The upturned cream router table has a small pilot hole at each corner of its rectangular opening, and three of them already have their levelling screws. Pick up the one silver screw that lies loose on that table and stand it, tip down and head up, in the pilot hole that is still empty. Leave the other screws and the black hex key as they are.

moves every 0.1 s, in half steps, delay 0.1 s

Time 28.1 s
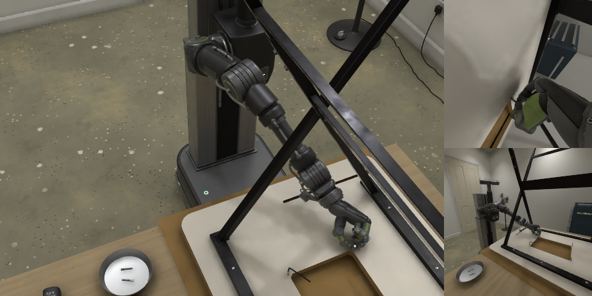C548 R590790427498548412599512504000t520543596i522559596m507551561r488548555l474545550e519725513

R498500504
R500500504
R500500504
R500500504t500506497i501497499l501500501
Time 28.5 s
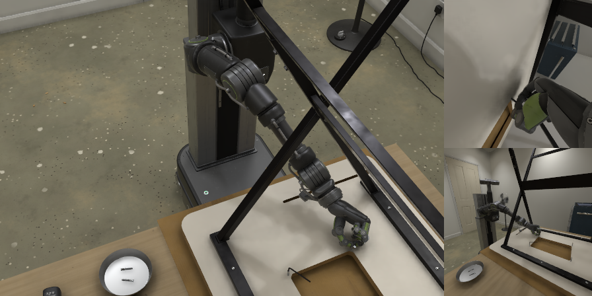C548 R589790427498548412599512504000t520543597i523556594m507551561r488548555l474545550e518725513

R502500504i501496499
R502498504
R502498504
R502498504t500506497
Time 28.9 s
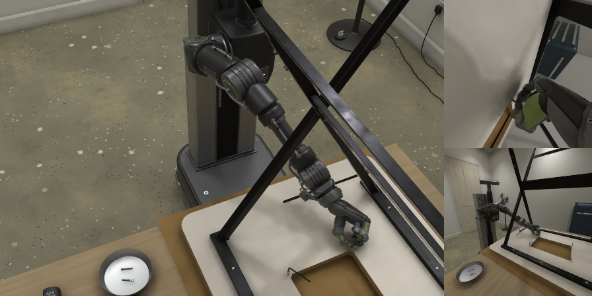C548 R590790428498548412599512504000t520544597i523556595m507551561r488548555l474545551e518725513

Ri500496497
hold
hold
Rt500505497i500496498r500499501
